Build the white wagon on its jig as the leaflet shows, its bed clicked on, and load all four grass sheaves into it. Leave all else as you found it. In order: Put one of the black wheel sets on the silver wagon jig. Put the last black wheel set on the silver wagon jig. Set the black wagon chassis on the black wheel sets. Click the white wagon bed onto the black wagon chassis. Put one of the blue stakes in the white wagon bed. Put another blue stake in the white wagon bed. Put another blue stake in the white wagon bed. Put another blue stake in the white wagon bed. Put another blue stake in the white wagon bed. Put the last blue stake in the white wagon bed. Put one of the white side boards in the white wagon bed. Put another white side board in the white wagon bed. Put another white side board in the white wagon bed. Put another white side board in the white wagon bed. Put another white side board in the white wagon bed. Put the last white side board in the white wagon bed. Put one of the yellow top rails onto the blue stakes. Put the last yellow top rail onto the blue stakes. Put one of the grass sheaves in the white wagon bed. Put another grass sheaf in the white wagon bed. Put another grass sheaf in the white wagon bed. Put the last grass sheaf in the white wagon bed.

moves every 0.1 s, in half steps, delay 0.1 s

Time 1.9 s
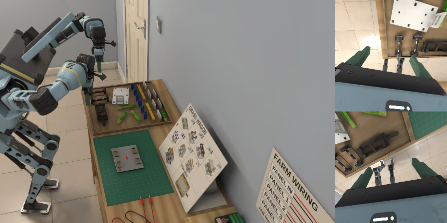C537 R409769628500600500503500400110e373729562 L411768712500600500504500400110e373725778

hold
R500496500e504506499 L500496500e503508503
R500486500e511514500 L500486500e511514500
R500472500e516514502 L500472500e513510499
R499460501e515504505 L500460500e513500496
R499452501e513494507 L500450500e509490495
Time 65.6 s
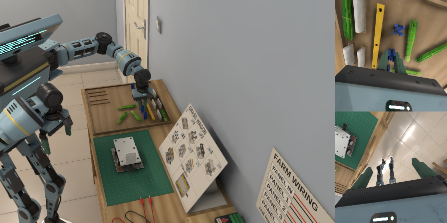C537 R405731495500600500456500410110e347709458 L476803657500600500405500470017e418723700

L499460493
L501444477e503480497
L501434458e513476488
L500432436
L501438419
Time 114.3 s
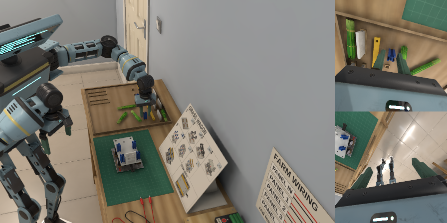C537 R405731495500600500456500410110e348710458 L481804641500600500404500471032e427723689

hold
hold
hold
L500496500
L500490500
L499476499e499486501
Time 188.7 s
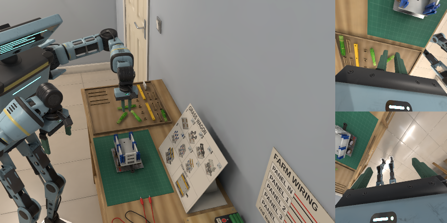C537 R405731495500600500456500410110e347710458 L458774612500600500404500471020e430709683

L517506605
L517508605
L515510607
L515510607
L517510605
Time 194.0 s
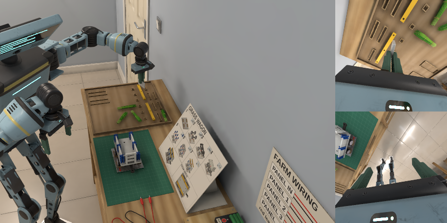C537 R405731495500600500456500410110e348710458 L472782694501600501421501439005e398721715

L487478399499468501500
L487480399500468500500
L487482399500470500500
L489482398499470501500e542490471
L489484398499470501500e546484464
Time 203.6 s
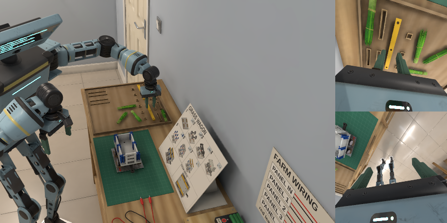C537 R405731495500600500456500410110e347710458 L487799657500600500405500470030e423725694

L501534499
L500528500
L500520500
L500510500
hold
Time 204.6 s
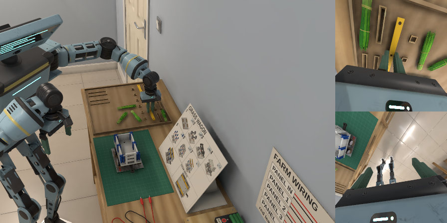C537 R405731495500600500456500410110e348710458 L488807657500600500405500470014e425727692

hold
L499496499
L499490496
L499472487
L495456474
L491448450
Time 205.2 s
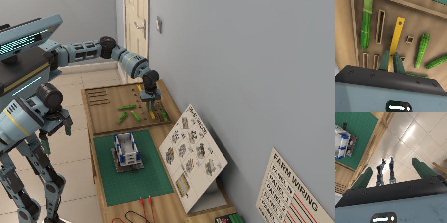C537 R405731495500600500456500410110e348710458 L487803655500600500405500470013e424726693

L488446426
L485452412e522480471
L486456409
L486460406
L486464403
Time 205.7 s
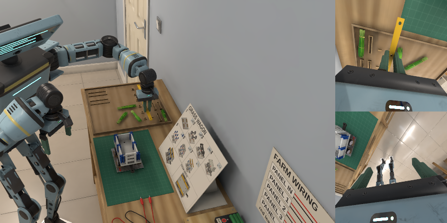C537 R405731495500600500456500410110e348710458 L484789633500600500405500470013e429721687

L484468405
L486466403e527484441
L484468402e526482437
L484472402e524486433
L484478402500502500500e523490428
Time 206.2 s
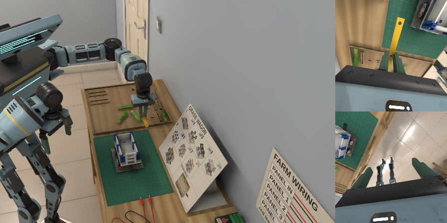C537 R405731495500600500456500410110e347710458 L479780606500600500405500470013e436717671

L486474401e519488424
L483478400e516490418
L483484400
L484494402
L486502406
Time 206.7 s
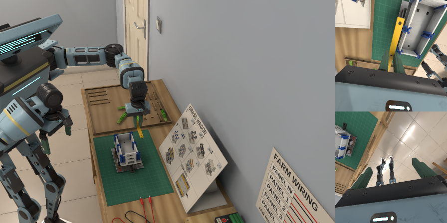C537 R405731495500600500456500410110e347710458 L475775578500600500404500471013e441715650

L488518423
L493528446
L497526473
L497516491
hold
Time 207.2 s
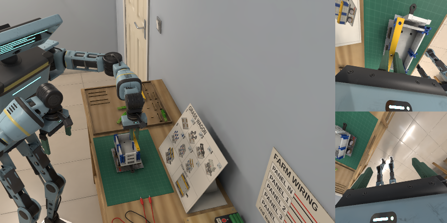C537 R405731495500600500456500410110e347710458 L472780563500600500404500471013e441718633

L500502500
hold
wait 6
L500504500
L500506500e500494500
L499510501
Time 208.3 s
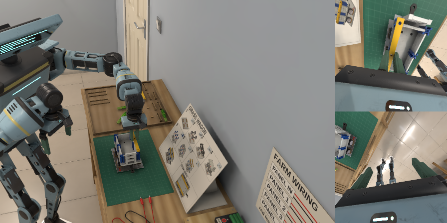C537 R405731495500600500456500410110e347710458 L472781563500600500404500471013e441719633

L497510500
L500514500
L500514500
L500510500
hold
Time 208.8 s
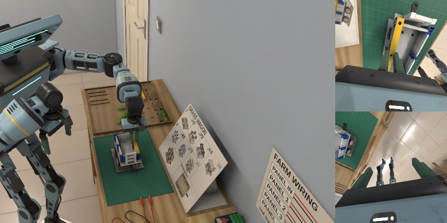C537 R405731495500600500456500410110e348710458 L472784563500600500404500471013e441720633

hold
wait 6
L500500500501500499511
hold
L500500500500500500500
hold
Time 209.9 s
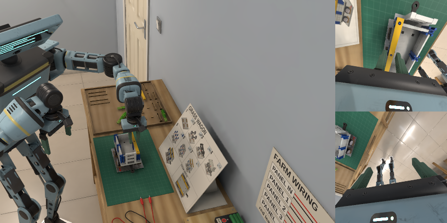C537 R405731495500600500456500410110e348710458 L472785563501600501404501471024e441720633

L500498500
L500494500
L501482504
L501466513
L499458534
L498462562
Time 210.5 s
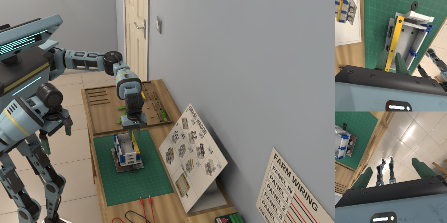C537 R405731495500600500456500410110e348710458 L472779565501600500404501471024e441718634

L498472585500500500506
L500482596e493486592
L500494602e487490594
L499500603e480498596
L499504603e475504593
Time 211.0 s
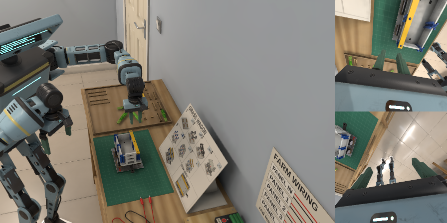C537 R405731495500600500456500410110e348710458 L472774590501600500404501471030e440714657

L500504602e471504585
L499510603e467506584
L500510602e462506580
L500510602
L500510602
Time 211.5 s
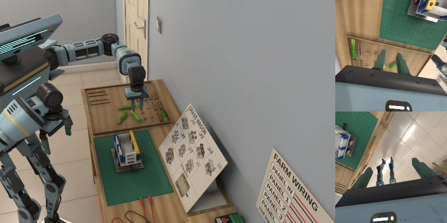C537 R405731495500600500456500410110e347710458 L472776619501600500404501471030e432716681

L499514603
L499514600
L500514602
L500516602
L500518602
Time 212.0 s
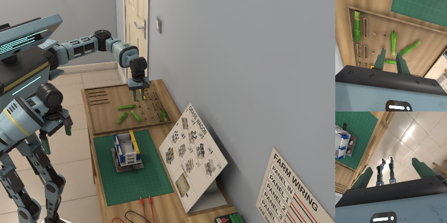C537 R405731495500600500456500410110e347710458 L472779647501600500404501471030e419719700

L500518602
L499518600
L499520600500498500500
L499522600
L499524600
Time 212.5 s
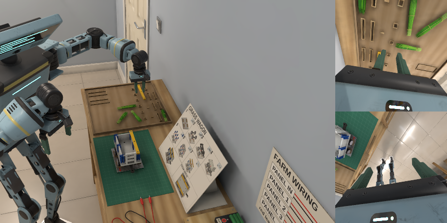C537 R405731495500600500456500410110e347710458 L472784672500600500404500471030e406720711

L500526599
L500530596
L499534589
L501538576
L500536555
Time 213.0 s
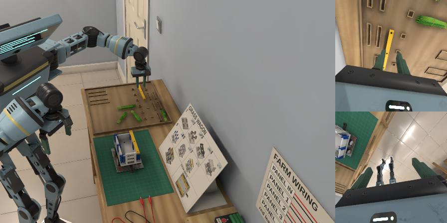C537 R405731495500600500456500410110e347710458 L471793702500600500405500470030e398721716

L499524528
L501510510
L500504500
hold
hold
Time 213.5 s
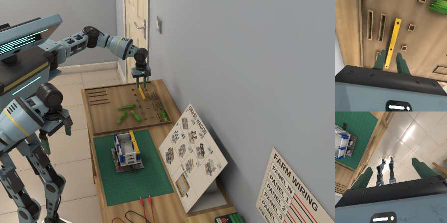C537 R405731495500600500456500410110e347710458 L471798707500600500405500470030e398722716

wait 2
L500504500
L500510500
L500524500
L500534500
L500534500
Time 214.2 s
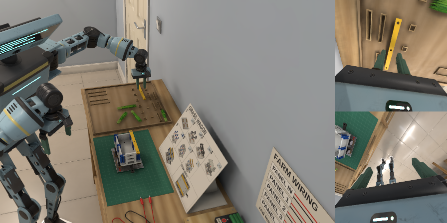C537 R405731495500600500456500410110e347710458 L471800707500600500405500470030e399722715

L500530500
L500520500
L500510500
hold
hold
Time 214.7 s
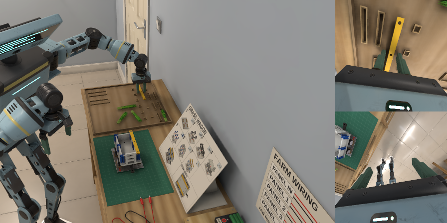C537 R405731495500600500456500410110e347710458 L471807707500600500405500470030e401723714

L500500500500500500470
hold
hold
hold
L500498500
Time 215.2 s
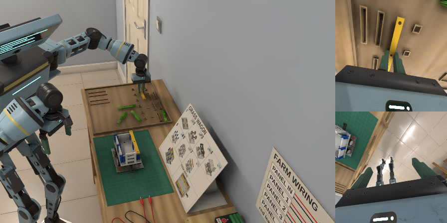C537 R405731495500600500456500410110e347710458 L471807707500600500405500470014e401723714

L500496500
L500490497
L498474483
L495460466
L493456438
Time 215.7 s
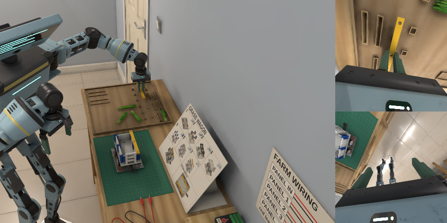C537 R405731495500600500456500410110e347710458 L471803705500600501405501470013e400722715

L491456415
L489460403
L489466398
L489470398
L490472396499502501500
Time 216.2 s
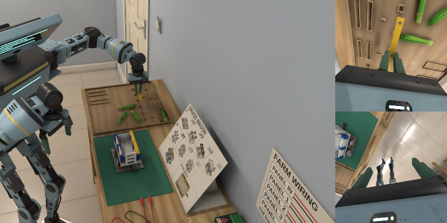C537 R405731495500600500456500410110e347710458 L468792680501600501405501470013e400721714

L490474396
L487476396
L489476395e545496466
L489478395e549494462
L489478395e554496452
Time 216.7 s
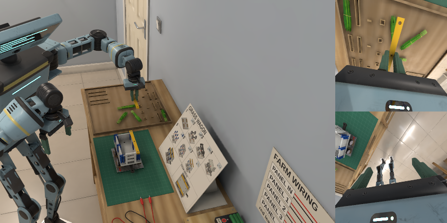C537 R405731495500600500456500410110e347709458 L465786654500600500404500471013e411722707

L487482396e552500451
L490476394e553494442
L486484395e554498435
L489480395500500500500e551494429
L487486396
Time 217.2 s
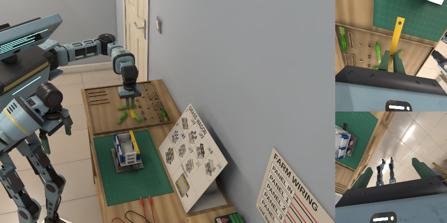C537 R405731495500600500456500410110e347710458 L461780622500600500404500471013e425720692

L489482392
L487486394
L487486394
L489488395e531490407
L489492395e525488404
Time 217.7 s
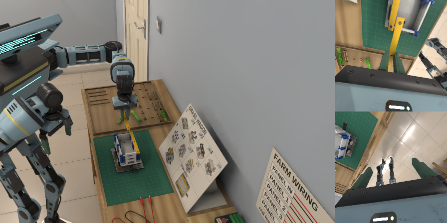C537 R405731495500600500456500410110e347710458 L458775592500600501404500471013e437720669

L489494392
L489500395
L489506401
L491520418
L493530440
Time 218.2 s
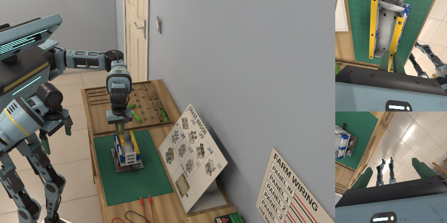C537 R405731495500600500456500410110e347710458 L455776564500600501404500471013e441719641

L497526470
L499516490
hold
hold
hold
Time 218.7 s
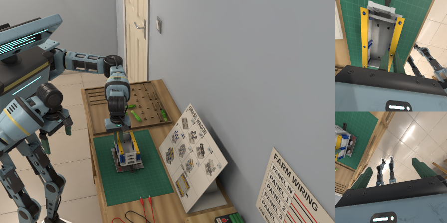C537 R405731495500600500456500410110e347710458 L454781558500600500404500471013e441723633

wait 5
L500502500
L500504500
L500506500
L500510500
L500514500e500498500
L500514500
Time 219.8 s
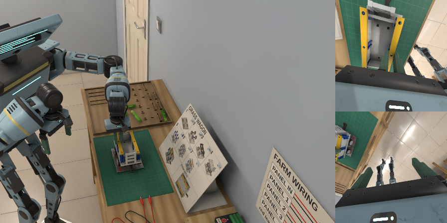C537 R405731495500600500456500410110e347710458 L454782558500600500404500471013e441723633

L500512500
L500510500
hold
hold
hold
